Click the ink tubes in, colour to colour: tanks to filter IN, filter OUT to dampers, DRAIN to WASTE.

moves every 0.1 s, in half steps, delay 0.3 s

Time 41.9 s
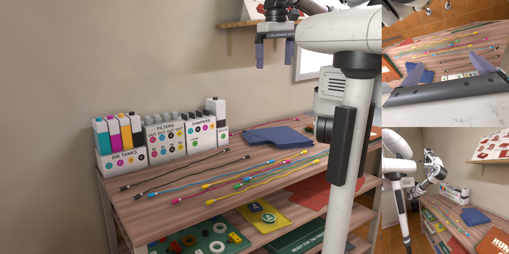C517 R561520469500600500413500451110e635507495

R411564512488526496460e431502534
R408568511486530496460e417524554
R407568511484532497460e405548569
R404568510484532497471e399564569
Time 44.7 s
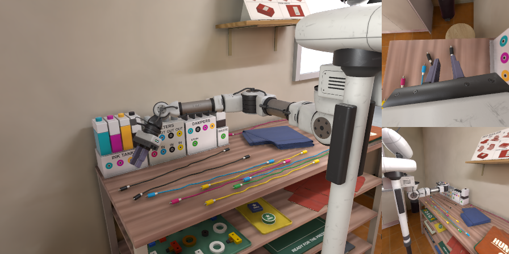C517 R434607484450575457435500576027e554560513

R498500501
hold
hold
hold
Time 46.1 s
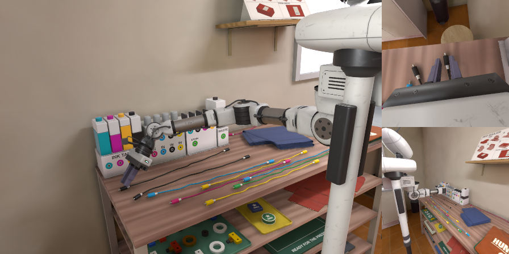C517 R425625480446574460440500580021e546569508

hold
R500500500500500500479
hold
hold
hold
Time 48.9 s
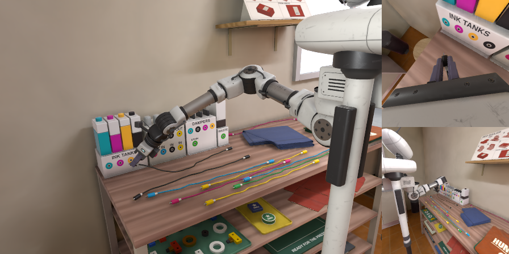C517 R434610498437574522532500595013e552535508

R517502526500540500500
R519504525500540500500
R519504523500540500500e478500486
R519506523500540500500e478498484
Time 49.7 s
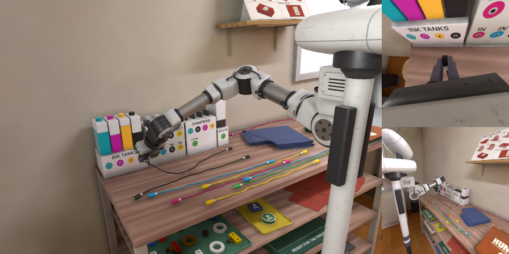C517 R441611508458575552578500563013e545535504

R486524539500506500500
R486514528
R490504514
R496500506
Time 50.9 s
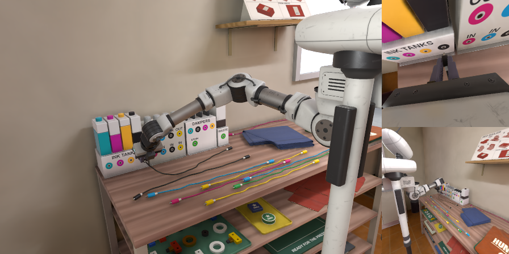C517 R439617520467575558587500549013e541542502

R494500508
R495500510
R495500510
R495500510
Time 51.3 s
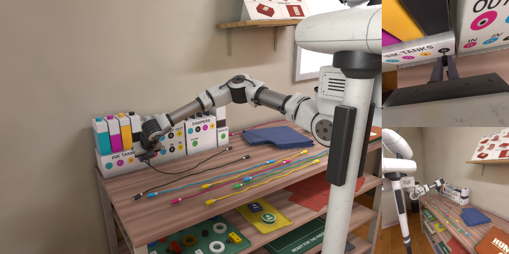C517 R438617522467576557586500550013e541543503

R494500513
R491502518
R491502518
hold
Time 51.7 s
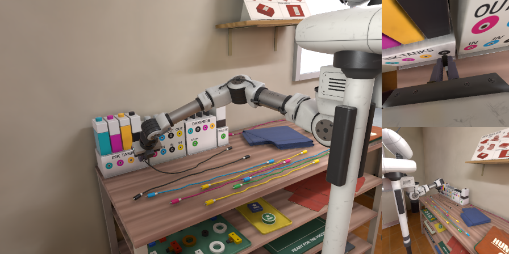C517 R437617523468576556587500550013e541543502

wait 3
R492504513
R493504515
R488504521
R486506526
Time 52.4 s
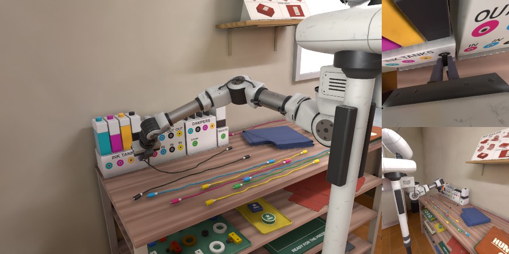C517 R437617524468576556587500550013e540544502

R486506526
R485506529
hold
R485506529
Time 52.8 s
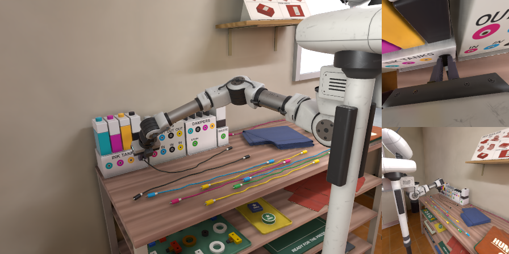C517 R436617525468577556587500550013e540544502

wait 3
R488506521
R494504513
R498504505
R502502499
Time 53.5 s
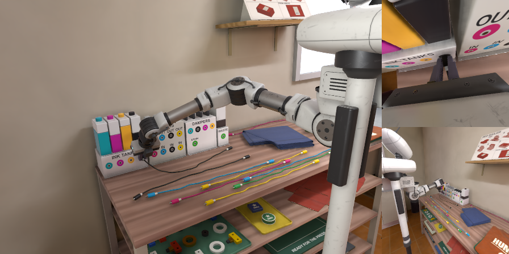C517 R436617525469577556587499549013e540544502

R501502497
hold
hold
R501502497499500498514
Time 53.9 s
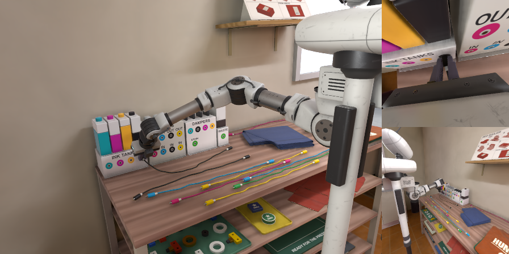C517 R436617525467575557586500550013e541544503

hold
hold
hold
hold
hold
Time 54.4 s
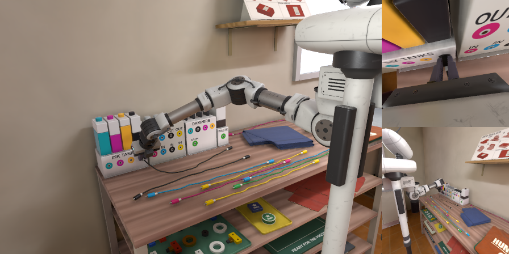C517 R436617524467576557586500550022e540544503

R502490495
R508472487
R526458484501506502500
R551452493501516502500e528452507
R573464509500526500500e535452509
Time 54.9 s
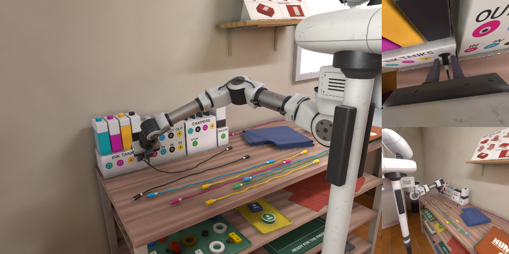C517 R437616523467576556586500550027e541542503

R586482529500534500500
R594498539500538500500
R597502542500540500500e544504529
R597500542500542500500e545512531
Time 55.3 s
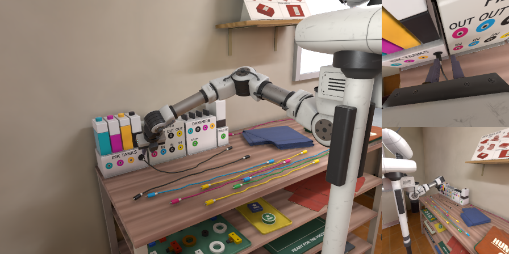C517 R448608523474575561592500539027e548534505

R597500542500542500500
R595500541501540497500
R596500539501540497500
R597500541502540499500
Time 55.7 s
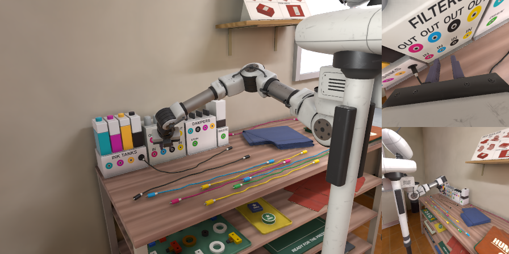C517 R468608532492575565599501512027e557534511

R597500541500540500500
R597500541500540500500
R595502537499540498500
R595506537501540497500
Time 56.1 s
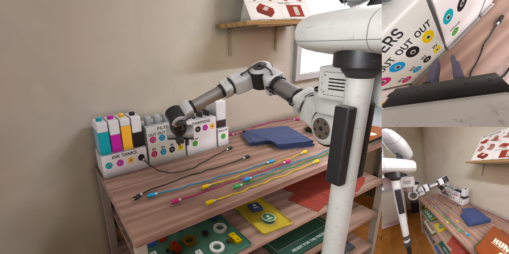C517 R487608540511575566599500484027e566532514

R595510537502540499500
R595516537500540500500
R595522535500540500500
R585524532499536498500
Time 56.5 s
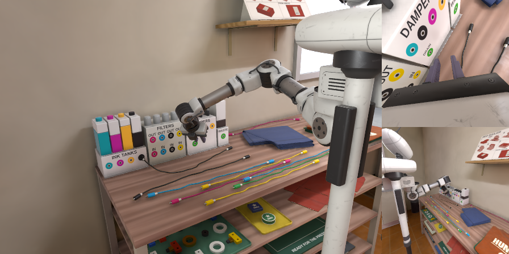C517 R507608548529574560590500457027e575532517

R571522526499530498500
R549516519500520500500
R527508510502512499500
R512504504
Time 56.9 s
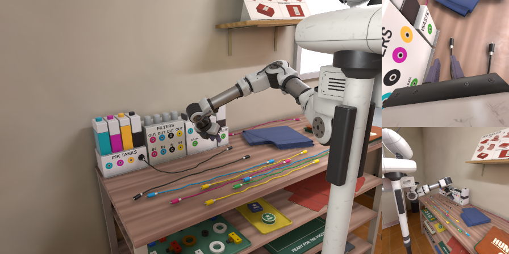C517 R525613555544575550576500435027e583534519

R503502501500502500500
R503502501
hold
hold
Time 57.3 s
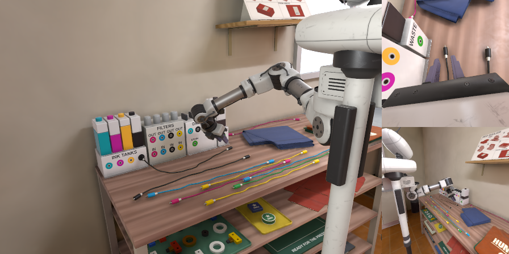C517 R530614557548574547570500429027e585535519

hold
R510512509500504500500
R522526520500506500500
R532540531500508500500
R533546533500508500500
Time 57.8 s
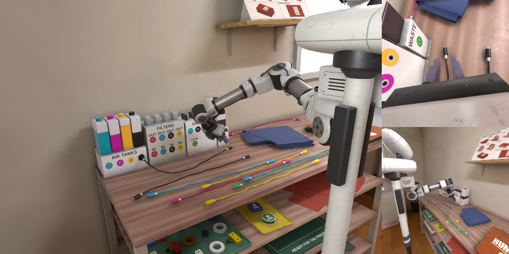C517 R531615557548574547570500429027e585536520

R527544529
R519542517500502500500
R510528509
R505518502
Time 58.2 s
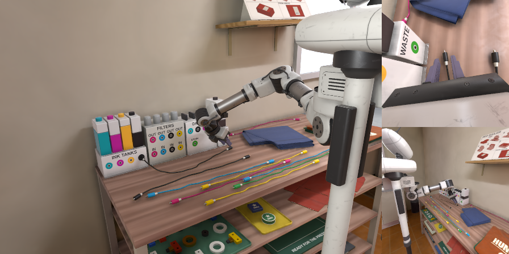C517 R537623563550574544566500425027e587541521

hold
R500506500
hold
R500506500498500501473
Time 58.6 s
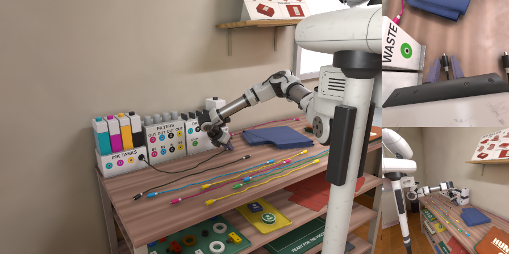C517 R538628565551574544566500424027e587543522

hold
hold
hold
hold
hold
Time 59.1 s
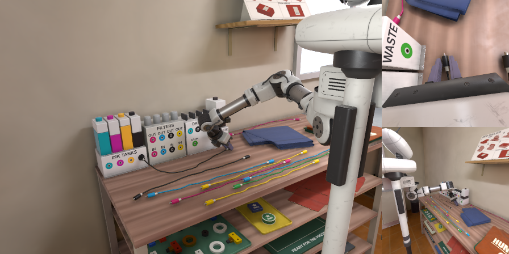C517 R538628565550574544566500424014e587543522

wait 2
R496486495499496498500
R486466490499490498500
R469442483500480500500
R456432477498474501500
R444436473498466501500
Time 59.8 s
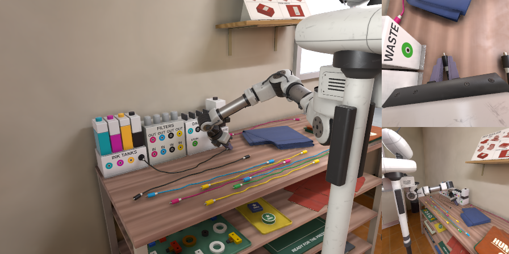C517 R537625564549574546568500427013e587541521

R439448470500462500500
R436464469500462500500e498486494
R438474467500462500500e498504501
R438488468500462500500e496500499
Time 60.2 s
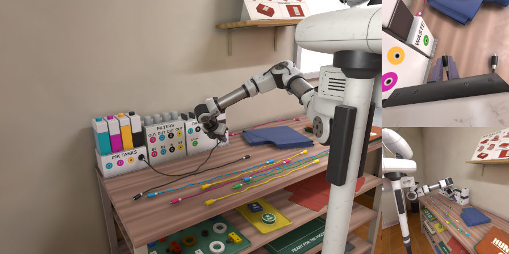C517 R527612559538574555583500444013e587532519

R438494468500460500500e489494498
R436500467500460500500
R435500465498460501500
R437502465498462501500e489506499
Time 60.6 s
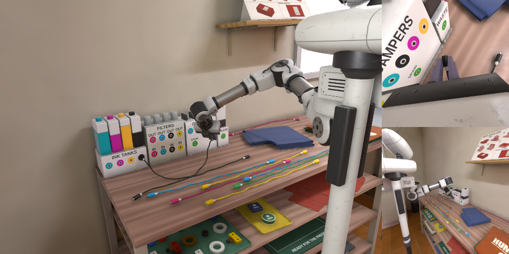C517 R514609552522574563595499468013e585532518

R437500465501462502500e498524507
R437500465501462502500e496526508
R437500465500460500500
R437502465500460500500
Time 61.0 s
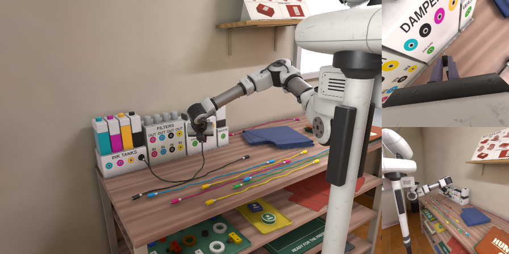C517 R501609545503575567600500495013e583534519

R436504463500460500500
R436508463498462501500
R439512464498462501500
R440520480500468500500
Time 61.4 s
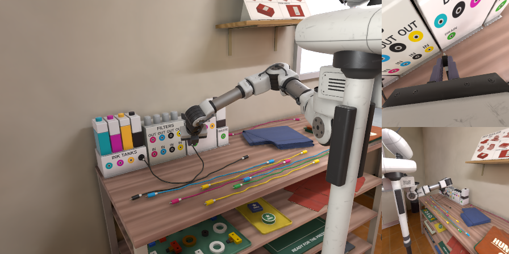C517 R488609538485574565597500523013e580536519

R447528499500474500500
R459530521500484500500
R472524529
R485514524
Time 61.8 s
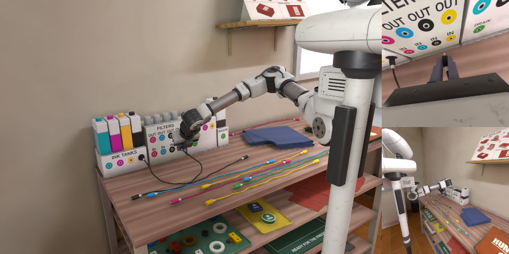C517 R476613534471575560590500545013e576540519

R493504515
R498500507
R499500504
hold
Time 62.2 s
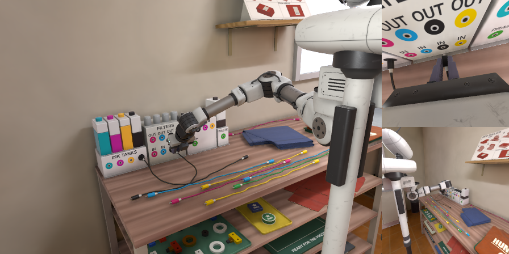C517 R472616538469575559588500547013e574543519

hold
hold
R498500505497498499500
R495500510495496498500
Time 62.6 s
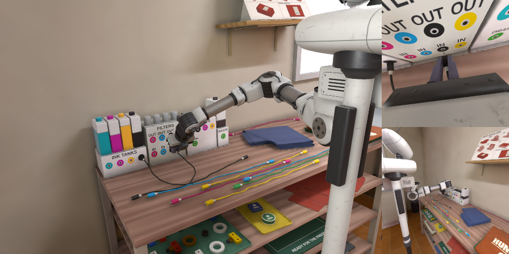C517 R472616539469575559588500547013e574543519

R494500513
R495502510
R494502508
R495500510
R492500513
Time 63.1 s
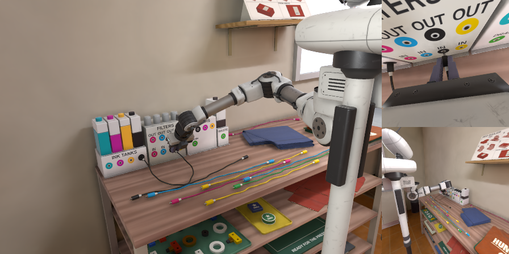C517 R471616541469576556587500549013e574543519

R491500518
R489500523
R488502527
R486502528e493502498
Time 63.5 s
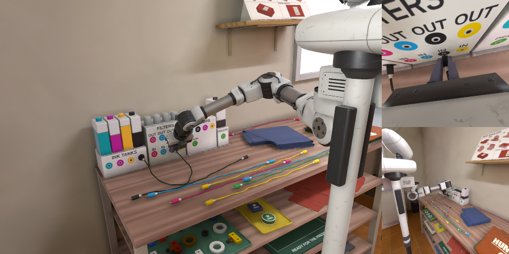C517 R470617542469577556587500549013e573544519

R488502527e493500498
R487502530
R488502527
R492502520
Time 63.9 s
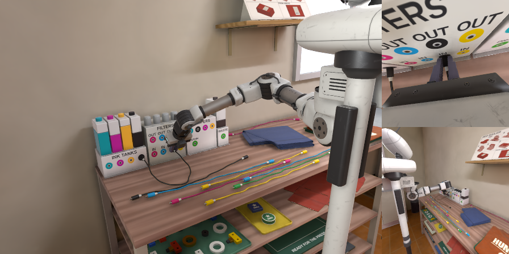C517 R469617543469577555587500549013e572544519

R498500511
R501498504
R503498497
R505498496
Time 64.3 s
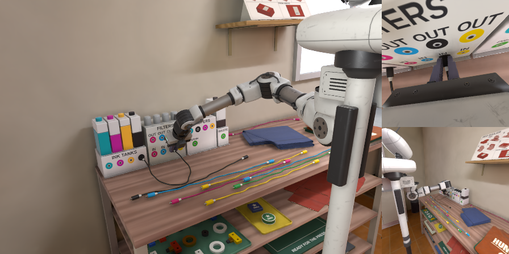C517 R469617543469577555587500549013e573544519

hold
R505498496500500500500
hold
R505498496499500498514
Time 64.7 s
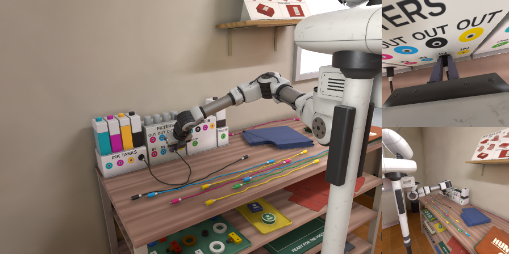C517 R469617543468576556587500549013e573544519

hold
hold
hold
hold
hold
